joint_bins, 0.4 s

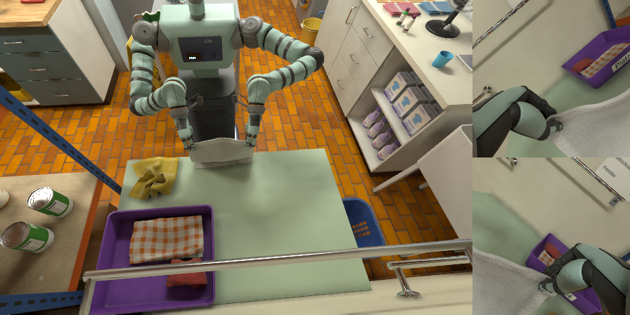R joints 63 20 -26 102 61 -120 91, 578 -41 1049, 19 15 -97, 98 0 19, 0, tips 12 31 106, 19 43 106, 2 41 106. L joints 80 66 -61 110 75 -77 93, 579 165 1046, 18 -15 -97, -98 0 -18, 0, tips 13 -34 104, 17 -43 105, 3 -42 103. Torso joints 241. Base. Camera 1023 79 1716, -50 5 -86, 8 100 1

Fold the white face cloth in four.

139 126 127 89 123 155 105 0 128 128 128 128 128 128 128 128 128 131 110 125 89 138 135 101 2 128 128 128 128 128 128 128 128 128 128 128 128 128
